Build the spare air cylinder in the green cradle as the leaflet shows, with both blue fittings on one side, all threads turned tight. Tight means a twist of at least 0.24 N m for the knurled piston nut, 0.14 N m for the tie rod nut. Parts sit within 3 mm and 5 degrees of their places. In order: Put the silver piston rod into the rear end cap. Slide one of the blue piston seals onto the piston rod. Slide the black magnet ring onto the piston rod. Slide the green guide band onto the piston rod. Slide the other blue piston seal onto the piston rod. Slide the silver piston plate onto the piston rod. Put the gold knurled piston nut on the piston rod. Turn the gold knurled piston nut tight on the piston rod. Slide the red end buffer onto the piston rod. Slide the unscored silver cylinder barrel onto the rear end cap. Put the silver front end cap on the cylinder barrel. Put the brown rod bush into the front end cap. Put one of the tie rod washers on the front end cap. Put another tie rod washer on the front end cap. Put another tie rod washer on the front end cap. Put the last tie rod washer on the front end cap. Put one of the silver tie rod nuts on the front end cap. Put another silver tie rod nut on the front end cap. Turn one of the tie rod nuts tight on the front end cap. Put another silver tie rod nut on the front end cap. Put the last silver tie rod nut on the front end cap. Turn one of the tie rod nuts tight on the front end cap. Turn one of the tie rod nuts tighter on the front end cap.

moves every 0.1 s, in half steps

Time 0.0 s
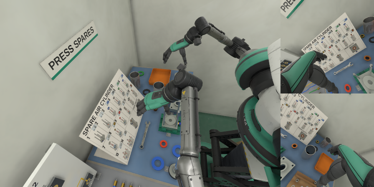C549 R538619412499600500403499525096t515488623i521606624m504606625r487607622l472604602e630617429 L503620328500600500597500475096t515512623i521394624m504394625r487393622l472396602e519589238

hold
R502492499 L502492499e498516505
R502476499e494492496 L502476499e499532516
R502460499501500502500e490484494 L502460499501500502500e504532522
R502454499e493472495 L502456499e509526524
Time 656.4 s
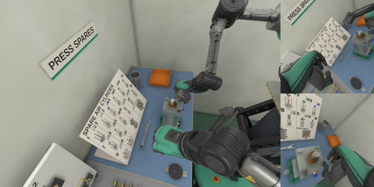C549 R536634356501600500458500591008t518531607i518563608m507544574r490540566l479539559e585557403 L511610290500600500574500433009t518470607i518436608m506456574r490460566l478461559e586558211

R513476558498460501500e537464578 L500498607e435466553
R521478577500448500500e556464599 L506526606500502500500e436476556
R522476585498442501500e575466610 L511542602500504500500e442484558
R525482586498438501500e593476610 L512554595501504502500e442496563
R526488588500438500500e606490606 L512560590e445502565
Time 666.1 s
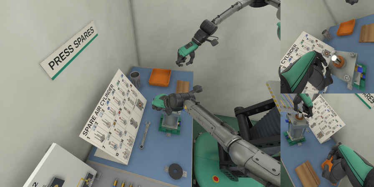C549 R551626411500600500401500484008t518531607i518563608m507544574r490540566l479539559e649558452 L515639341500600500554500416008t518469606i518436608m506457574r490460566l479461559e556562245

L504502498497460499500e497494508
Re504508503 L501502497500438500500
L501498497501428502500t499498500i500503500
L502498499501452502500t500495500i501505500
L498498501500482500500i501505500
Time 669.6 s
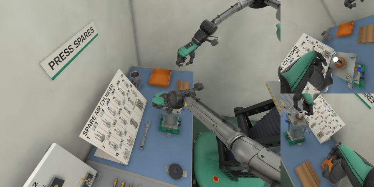C549 R551626411500600500401500484008t518531607i518563608m507544574r490540566l479539559e649559452 L516635341500600500553499415009t518470606i518435607m506457574r491461565l478460558e557559245

L516472496500448500500
L518474496500438500500
L518474496500434500500
L518478496500432500500e492488524
L520482495500432500500e489486532
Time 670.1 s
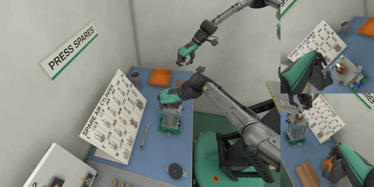C549 R551626410500600500401500484008t518531607i518563608m507544574r490540566l479539559e649559452 L520628339500600500591500460009t518470606i518435607m506457574r491460566l479461560e556556247

L524488495500434500500e487492540
L528496493497434499500e485498546
L530504492497432499500e485506550
L528510493499432498500e486508556
L526516494499432498500e487510555
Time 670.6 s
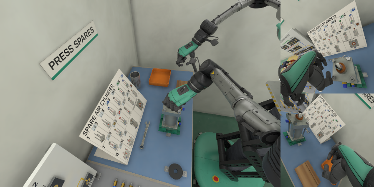C549 R551626411500600500401500484008t518531607i518563608m507544574r490540566l479539559e649559452 L527628337499600500598500521009t518470606i518435607m506457574r491460566l479461560e553556258

L525520492499434498500
L523520493499436498500
L520522495499442498500
L513524496498458501500
L507524496498478501500
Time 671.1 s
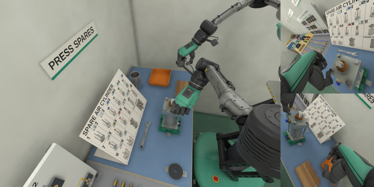C549 R551626411500600500401500484008t518531607i518563608m507544574r490540566l479539559e649559452 L532634336499600500575501566009t518470606i518435607m506457574r491460566l479461560e551562270

L504516498499492498500
hold
L500500500500500500500
hold
Lt500499500i500501500
L500502500500510500500t500497499i500502499m500500499r499500499e500492496
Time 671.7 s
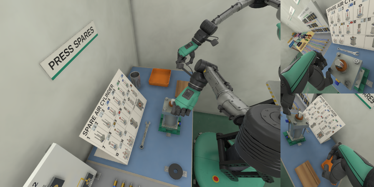C549 R551626411500600500401500484008t518531607i518563608m507544574r490540566l479539559e649559452 L533636336500600499575500566009t518470606i518436607m506457574r491460566l479461560e551564271

L500506500500520500500t500499500i500501500m500499500r499500500e500490491
L500508500500526500500t500498499i500502499
L500508500502530499500t500496499i500504499m500500497r500500497l500500498
L498508501503532501500t501494498i501506498l501500497
L498510501501530502500t500502501i500499501m500500501r500500501l500500501
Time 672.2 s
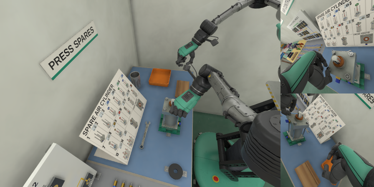C549 R551626411500600500401500484008t518531607i518563608m507544574r490540566l479539559e649559452 L532638336500600500590500544001t518464605i519441606m506457571r490460563l479461558e551562267

R500500500 L500510500500526500500m500500502r500500502l500500502
L500508500500522500500t500502502i500501502m500500503r500500502
L500508500500512500500t500499503i500504501
L502508499500504500500t500499503i500505500
Lt500499503i500505500
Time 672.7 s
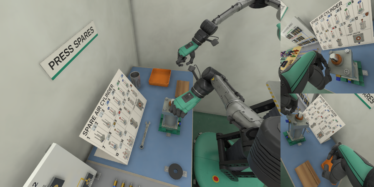C549 R552626411500600500401500484008t518531607i518563608m507544574r490540566l479539559e649559452 L532638336499600500595501532000t518463604i518441608m506457574r490460566l479461560e552562264

L499508498499500498500t500499502i500501499
hold
L499510498499502498500t500504502i500502499
L498508496500508500500t501495498i502511495m500500498r500500499l500500499e501494493
L498508496500516500500t502487494i504518490m500500497r500500497l501500497e503492487
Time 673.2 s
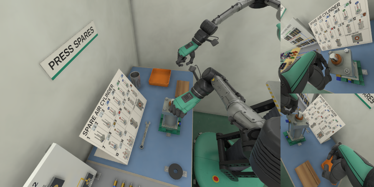C549 R552626411500600500401500484008t518531607i518563608m507544574r490540566l479539559e649559452 L532638336499600500596501527000t518463604i518442608m506457573r490460565l478461559e552561263

L499508498500528500500t502488495i503515491m500500497e504496482
L499508498499538498500t501491497i502512493m500500497r500500497l501500497e506494472
L504506503499544498500t501496499i502510495m500500497r500500497e507494465
L505506502500546500500m500500497r500499498l500499498
L505506502500542500500t499503505i500498502m500500505r500500504l500500504
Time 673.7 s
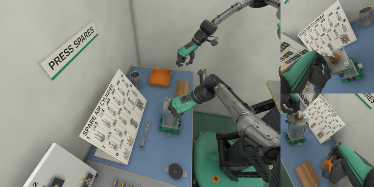C549 R551626410501600500401501484008t518531607i518563608m507544574r490540566l479539559e649558452 L531639336499600500600501490000t518457602i519446607m506457569r490460561l479461555e554559254

L505506502500536500500t499501505r500500505
L506506499499522498500e504492487
L504508498499508498500t500504503i500503499m500499501l500500501
Lt501495497i502513492m500499498r500499498l500500498
Lt502494497i503514492m500500497r500500497
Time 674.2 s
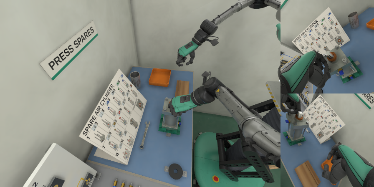C549 R551626411500600500401500484008t518531607i518563608m507544574r490540566l479539559e649559452 L531638336499600500597501477000t518455602i520445608m506456573r490460565l479461559e555557251

Lt501494497m500500497r500500497l501500497
Lm500500497r500500497l501500497
L500500500500500500500t502493497i503513492m500500497
Lm500500497r500499498l500499498
L502500499t502491495i503514491m500500497r500499498
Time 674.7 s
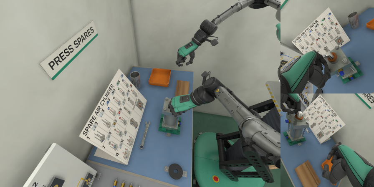C549 R551626411500600500401500484008t518531607i518563608m507544574r490540566l479539559e649559452 L531638336499600500597501477000t518456603i519446608m507456568r490459561l479460555e555557251

Lt502490495i503514491l500499499
Lt502490494l500499499
hold
Lt501497497i502508494m500500502r500500501l500500501
Lt500507501i500497498m500499504r500500502l501502503
Lt500514503i499490500m500500506l500501503
Lt499514504i498490501m500500505r500500502
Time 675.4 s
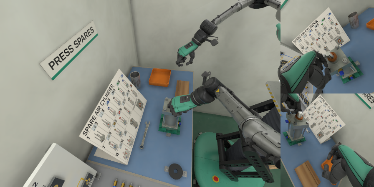C549 R551626411500600500401500484008t518531607i518563608m507544574r490540566l479539559e649559452 L531638336499600500597501477001t518463604i519440607m507456572r490459562l479461557e555557250

Lt499512504r500500502l500500502
Lt500508503i499498500
L500498500i499500500r499500502l500500502
L500494500t500504502i499501500r499500502
R500498500 L500490500t500500501i500501500r500500502
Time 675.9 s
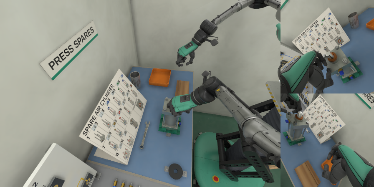C549 R551626411500600500401500484008t518531607i518563608m507544574r490540566l479539559e649559452 L531637336500600500597500477012t518473607i518436608m507456574r490459565l478461559e555557250

L500490500t500497500l501500501
L500490500t500497499r500501501
L500490500
L500490500
L500492500t500499500
